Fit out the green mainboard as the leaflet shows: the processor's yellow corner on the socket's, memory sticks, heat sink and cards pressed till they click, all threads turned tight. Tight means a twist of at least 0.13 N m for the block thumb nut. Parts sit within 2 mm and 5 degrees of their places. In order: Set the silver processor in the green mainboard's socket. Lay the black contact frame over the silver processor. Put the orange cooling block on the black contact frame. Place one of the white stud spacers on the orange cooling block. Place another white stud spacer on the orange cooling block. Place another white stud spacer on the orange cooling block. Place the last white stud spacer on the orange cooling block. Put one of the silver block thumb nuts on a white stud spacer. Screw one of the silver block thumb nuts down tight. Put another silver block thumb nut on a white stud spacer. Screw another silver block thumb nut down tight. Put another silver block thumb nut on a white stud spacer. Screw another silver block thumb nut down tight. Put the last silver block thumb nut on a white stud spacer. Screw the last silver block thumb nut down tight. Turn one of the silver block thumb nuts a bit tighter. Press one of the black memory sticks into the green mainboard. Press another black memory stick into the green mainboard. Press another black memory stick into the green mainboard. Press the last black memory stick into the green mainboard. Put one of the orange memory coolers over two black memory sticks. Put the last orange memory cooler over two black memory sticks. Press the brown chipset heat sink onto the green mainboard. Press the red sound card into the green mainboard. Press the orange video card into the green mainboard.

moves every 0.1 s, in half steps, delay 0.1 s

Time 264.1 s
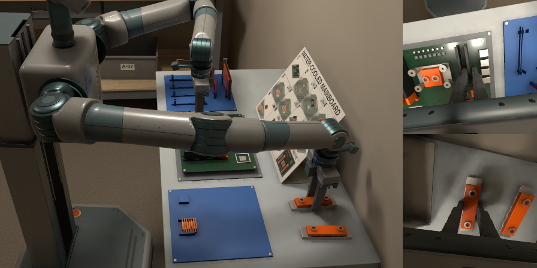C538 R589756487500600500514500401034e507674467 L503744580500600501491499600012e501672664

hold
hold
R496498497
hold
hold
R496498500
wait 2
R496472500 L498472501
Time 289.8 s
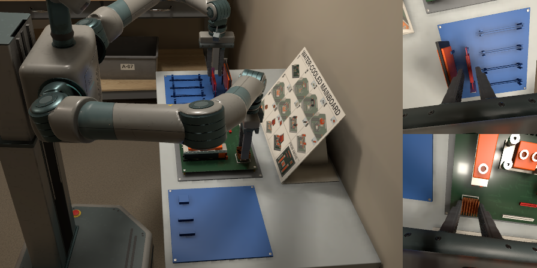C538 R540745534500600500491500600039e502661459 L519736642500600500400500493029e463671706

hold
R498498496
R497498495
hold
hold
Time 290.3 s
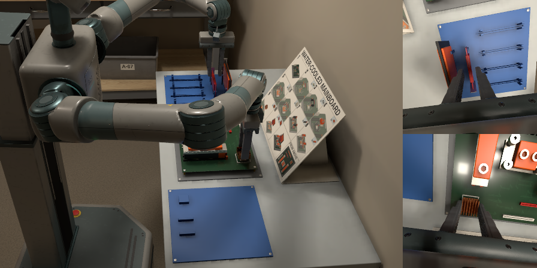C538 R540745533500600500491500600039e502661459 L519736642500600500400500493029e463671706

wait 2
R496502497
R496506497499500498500
R496510497
R499510498
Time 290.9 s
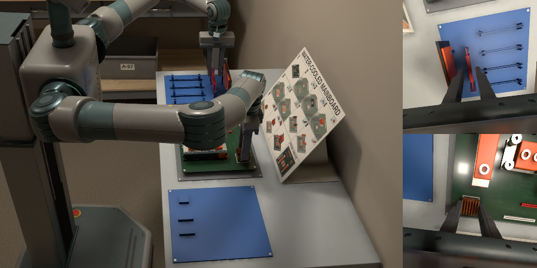C538 R540746533500600500491500600039e502661459 L519736642500600500400500493029e463671706

R499510498
R499510498
hold
hold
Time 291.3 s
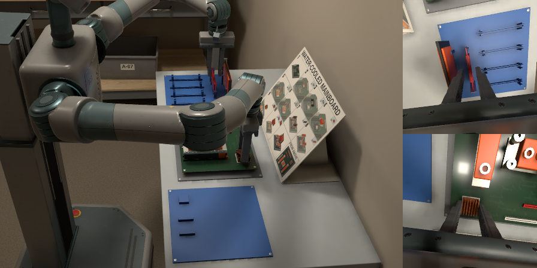C538 R540748533500600500491500600039e502662459 L519736642500600500400500493029e463671706

R496502497
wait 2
R496510497
R498518496
R498526496
R498534496
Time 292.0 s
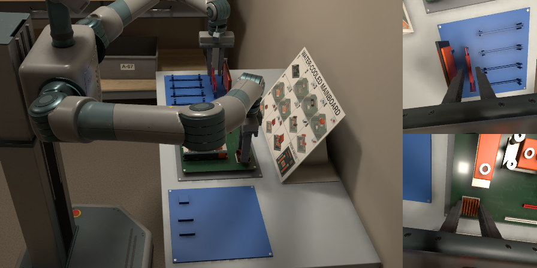C538 R540748533501600500491500600039e502663459 L519736642500600500400500493029e463671706

R498536496
hold
hold
R498516496 L504510498500496500500
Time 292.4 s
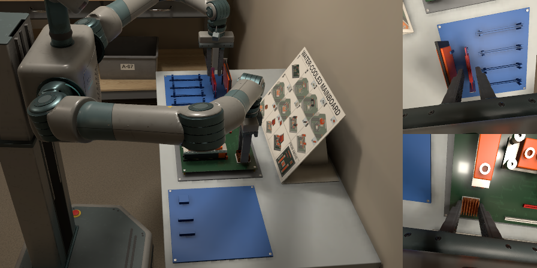C538 R540749533501600500491500600039e502663459 L518736642500600500400500493029e463671706

R498502496 L502522499500494500500
R498498496 L502530499500494500500
R496498497500500500510 L497532499500496500500
L496530497
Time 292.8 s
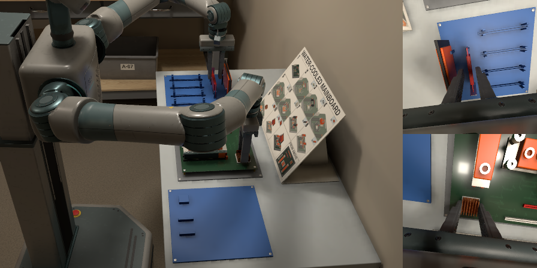C538 R540749533500600500491500600039e502663459 L519740642500600500401500490029e463673706

L496528497
L497518499
L497508499
hold
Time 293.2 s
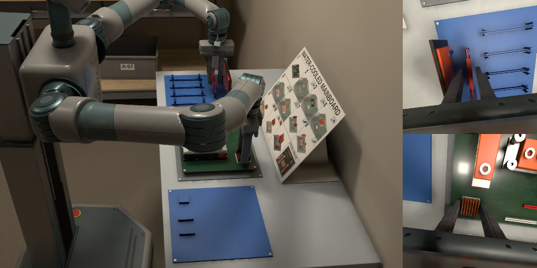C538 R539749533500600500491500600049e502663459 L519745642500600500401500489029e463675706

L498498496500500500470
hold
L499498498
hold
hold
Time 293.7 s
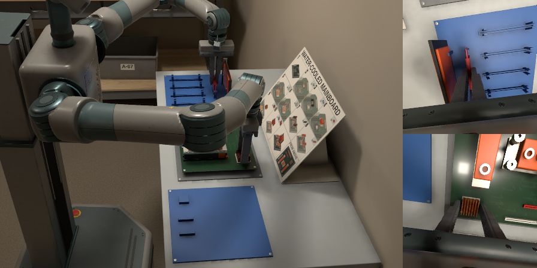C538 R539749533500600500491500600049e502663459 L519745642499600500401499489009e463675706

hold
R499476498 L499484498
R497450495e493472499 L499470498
R492418484e482454487 L499452498
R482404469e472446472 L499440498
R467406438 L499428498
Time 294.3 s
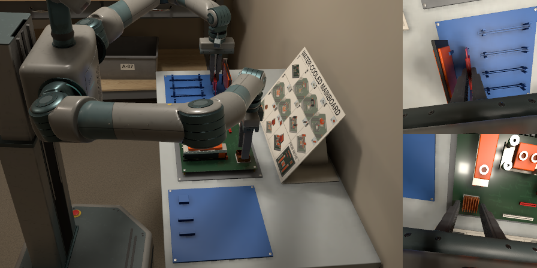C538 R539742533500600500491500600049e501659458 L519741642499600500401499490009e463674706

R455416411 L499422494
R444428389 L501442475e520470481
R439434380 L507468447e540476468
R437440375 L513492410e569478445
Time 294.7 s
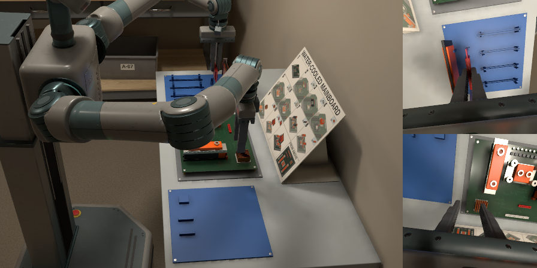C538 R533726520501600500491500600049e492651445 L519729641500600500401500489009e464669705

R437442375 L520502380e586480430
R439444380 L522506361e598480410
R442452390 L523506354e598480401
R457478419 L524506353499502498500
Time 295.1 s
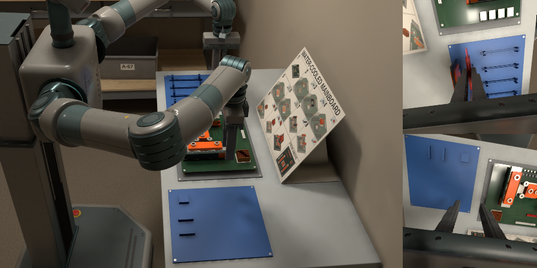C538 R522716498501600500491500600049e476649426 L522729623499600500401499489009e477665694

R472504449 L523506354
R486514476 L525506355
R494510492 L524508358
L523508363e566496379
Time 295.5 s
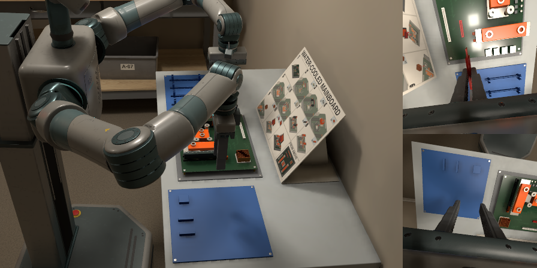C538 R516715487501600500491500600049e468651417 L527730597500600501401500490009e493663674

L518514376499502498500e555498387
L512524413
L506532450
L501528484
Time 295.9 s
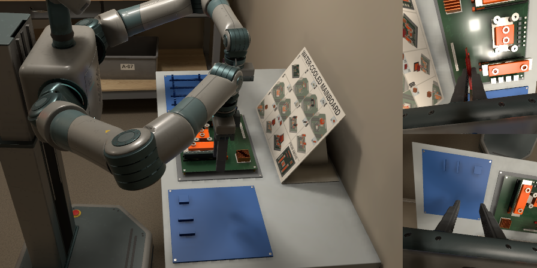C538 R516715486500600500491500600049e467651417 L531733575500600501400500491009e503662655

hold
hold
hold
L498498501
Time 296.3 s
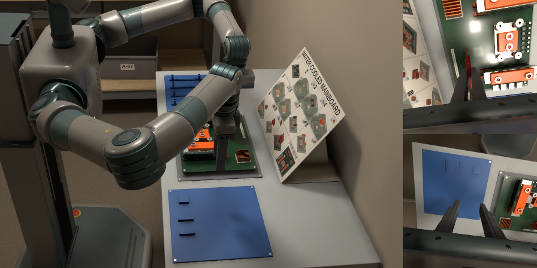C538 R516715487500600500491500600049e468651417 L531737572500600500400500491009e504664653

hold
hold
R497498504 L497498504
R498498505 L498498505
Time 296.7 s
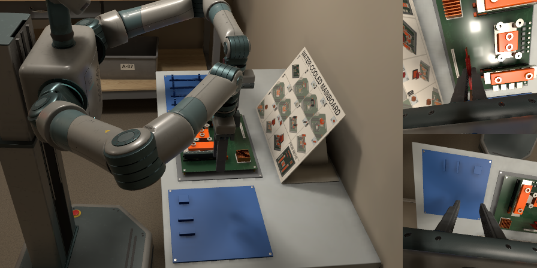C538 R516715487500600500491500600049e467651417 L531737572500600500400500491009e504664653

hold
hold
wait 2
L498500501
L496504502
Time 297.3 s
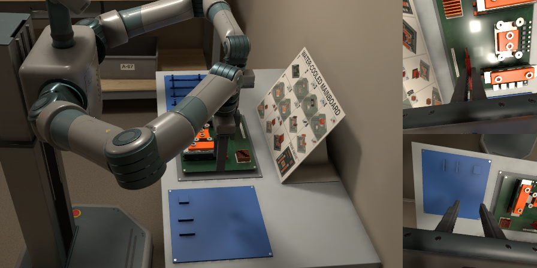C538 R516715487500600500491500600049e468651417 L531737573500600500400500491009e504664653

L497508504498500501500
L497508504
L499508503
L498508501
